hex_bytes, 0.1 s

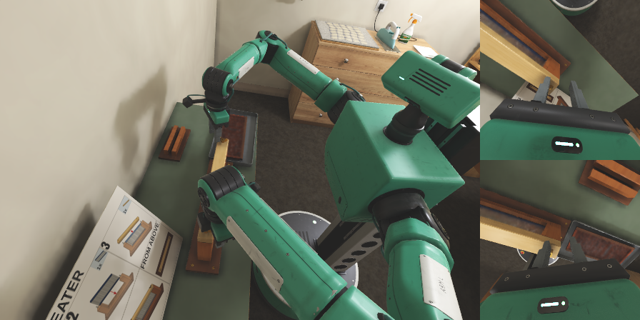R -18 589 644, 0 100 -1, -42 1 91, 40. L 12 588 269, 0 100 1, 42 1 -91, 40. Base. Camera 786, 9 74 67, 99 -12 0

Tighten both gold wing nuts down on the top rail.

7B88167FA8077F3782A477BC80E7F97EF7F5794A54800800800
